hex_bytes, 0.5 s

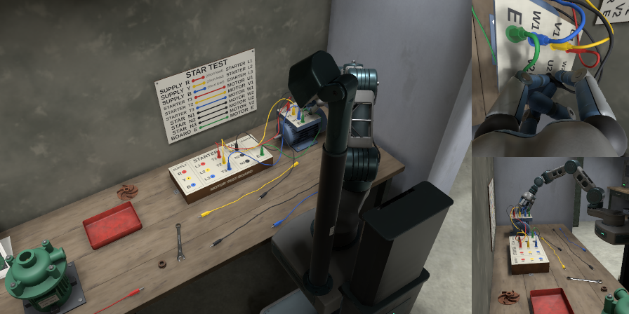R 258 1071 1513, -39 82 42, 12 -41 90, 0, tips 0 -15 158, 25 0 161, 0 -24 98, 3 0 147. Base. Camera 2006, -4 67 74, 100 7 0

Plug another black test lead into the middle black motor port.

8017F28037B37A98A8FFF800800800800800800800800800800800800800800800
